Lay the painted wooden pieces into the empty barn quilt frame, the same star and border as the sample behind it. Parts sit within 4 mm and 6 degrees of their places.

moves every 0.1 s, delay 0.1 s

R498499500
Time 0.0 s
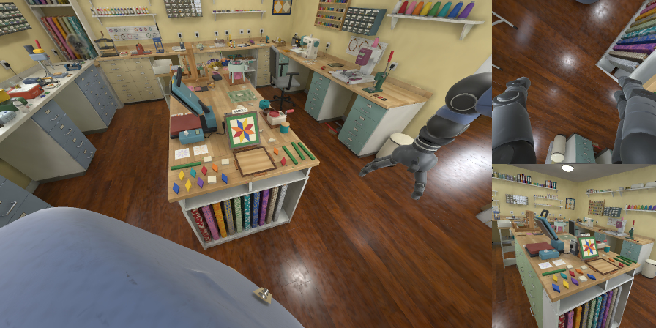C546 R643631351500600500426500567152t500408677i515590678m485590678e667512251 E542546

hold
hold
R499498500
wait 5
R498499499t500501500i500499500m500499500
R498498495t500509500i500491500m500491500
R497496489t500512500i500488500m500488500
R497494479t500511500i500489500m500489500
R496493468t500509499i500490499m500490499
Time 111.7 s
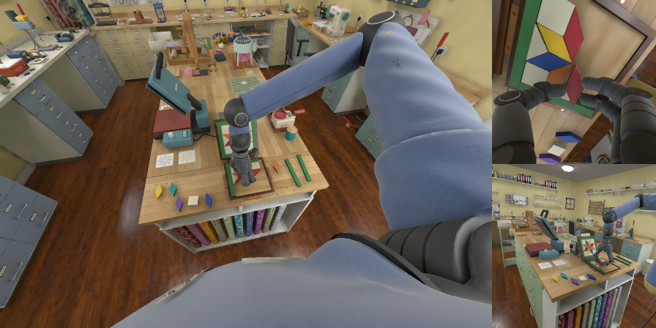C553 R495668359500600500557500418022t500476659i515521660m485520660e590539384 E488552

hold
R499501499500500500500
R498504499
R498506498
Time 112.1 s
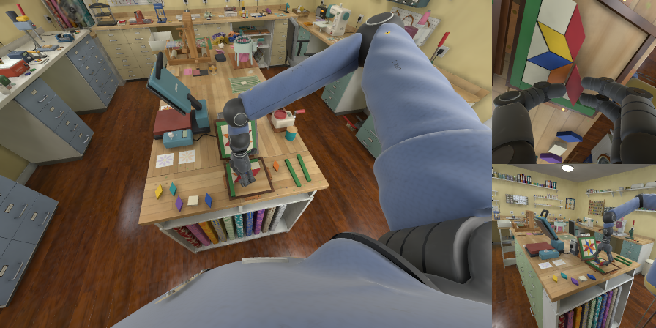C553 R495669359500600500557500418022t500476659i515521660m485520660e589539384 E488552

R499507498
R499507499
R498505500
R497502501500501500500
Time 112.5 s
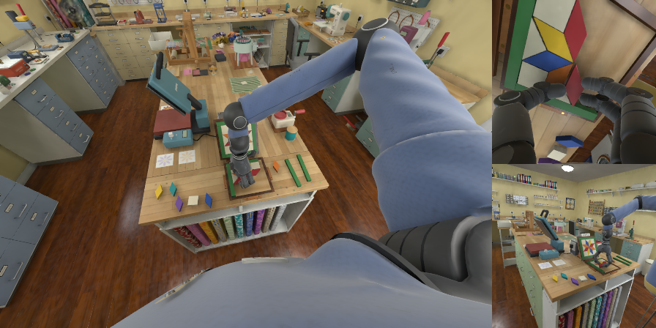C553 R494673359500600500557500418022t500476659i515521660m485520660e588542384 E488552

R497501501
R498501500
hold
hold
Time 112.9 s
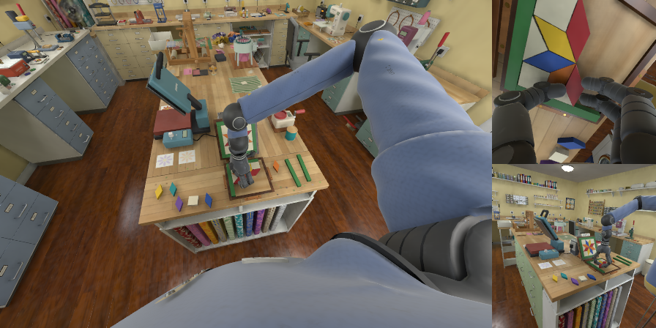C553 R494674359500600500556500417022t500476659i515521660m485520660e588543384 E488552

hold
Rt500502499i500498499m500499499
Rt500499500i500499500m500499500
R500498499t500498500i500502500m500502500
Rt500497500i500503500m500503500
R499497499t500494500i500507500m500507500
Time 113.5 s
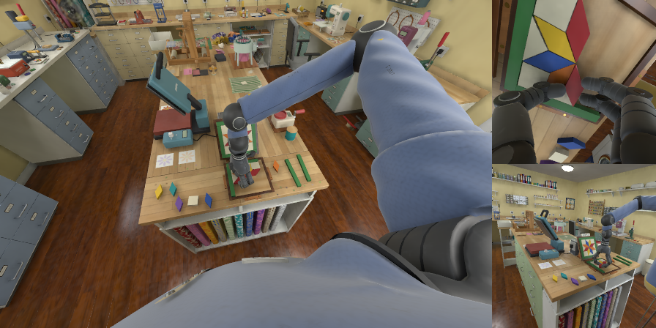C553 R494674359500600500556500417023t500475659i515521660m485520660e588543384 E488552

R499495498t500491501i500511500m500511500
R499491498m500510500
R497487498
R489487494500503500500t500498500
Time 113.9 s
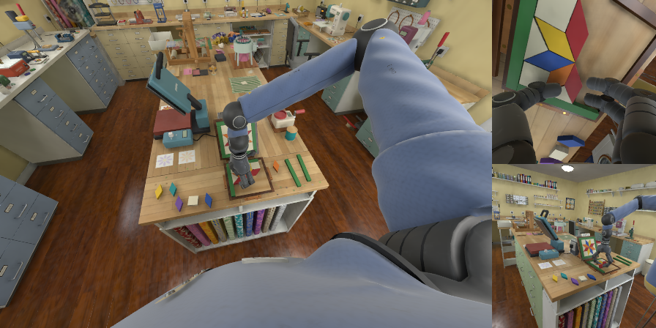C553 R494672359500600500556500417038t500468659i515529660m485528660e588542384 E488552

R479489489500506500500t500500499e478494503
R465493482500509500500
R454497476500512500500
R448500472500514499500
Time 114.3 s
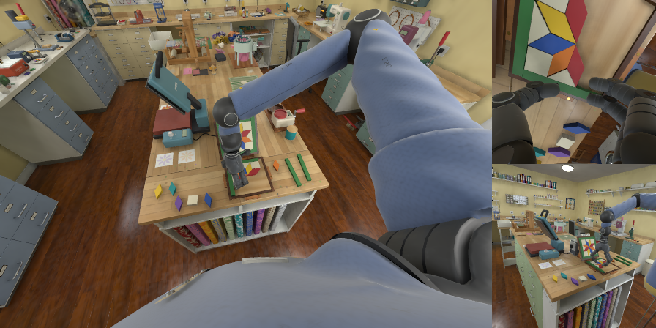C553 R487666356500600500550500414045t500465659i515533660m485533660e578538386 E488552

R445501471500515500500e437510504
R445501471500516500500e438508501
R447501471500515500500e438505497
R451501472500514500500e439491493
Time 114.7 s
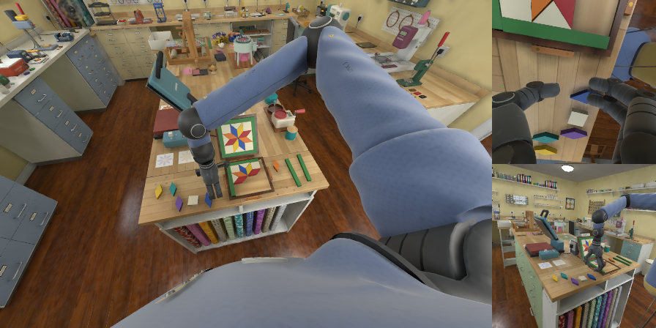C553 R465667344500600500530500405045t500466658i515533660m485533660e549542388 E488552

R456500476500512501500e448489491
R467499483500509501500
R481499490500505501500
R492499495500502501500
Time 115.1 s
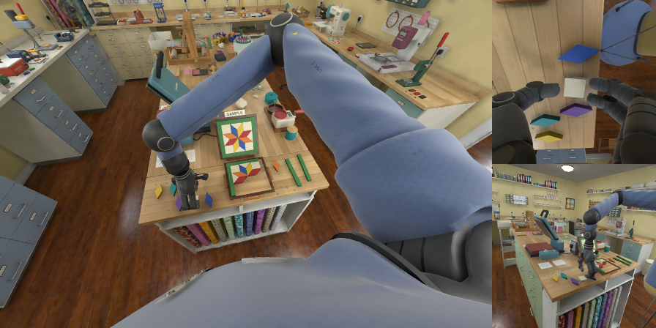C553 R443668333501600500509500400045t500466658i515533660m485533660e526540385 E488552

hold
hold
R499504499
R498510499501500500500
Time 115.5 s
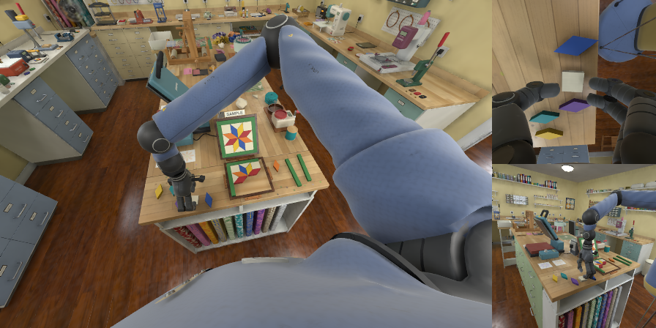C553 R441668332500600500507500400045t500466658i515533660m485533660e524540384 E488552

R497514500
R498515500
R499511499
R499506499
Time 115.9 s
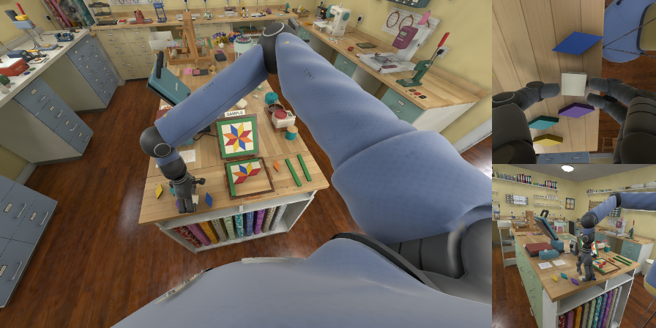C553 R440673333500600500507500400045t500466658i515533660m485533660e523545384 E488552

R499502499
hold
hold
Rt500506500i500496500m500496500
Ri500495500m500495500
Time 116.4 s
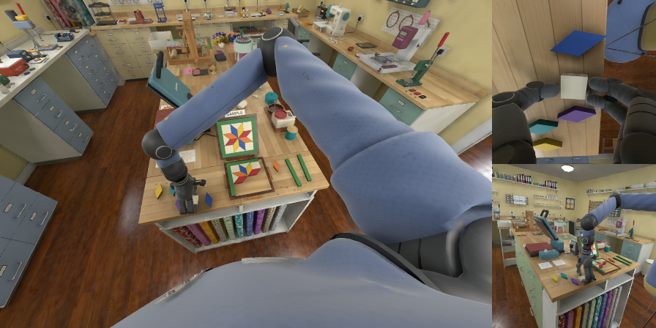C553 R440676333500600501507501400045t500466658i515533660m485533660e523546384 E488552

Rt500506500i500495500
Rt500504500i500495500m500495500
Rt500500499i500499500m500499500
Rt500501498i500498498m500498499
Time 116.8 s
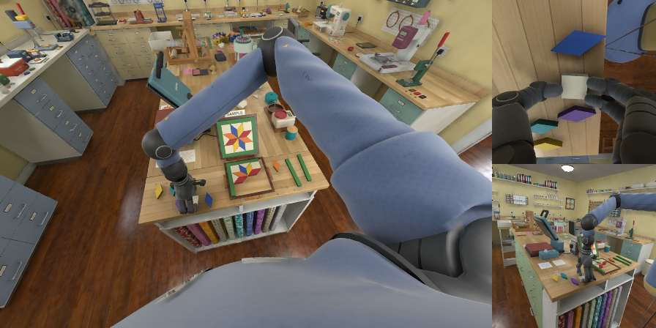C553 R440676333500600501507501400036t500470659i515529661m485529660e523546384 E488552

Rt500502498
R500497499t500503499i500497499m500498499
R500493499
R499488499
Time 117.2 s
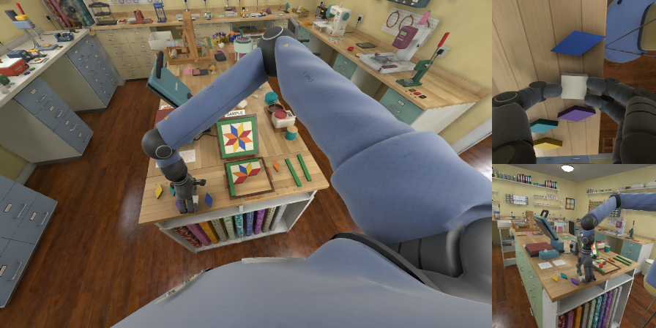C553 R440675333500600500507501400036t500470658i515529660m485529660e523546384 E488552

R501484499
R508482501
R518484504500498499500e519485503
R532490509500497499500e534488506
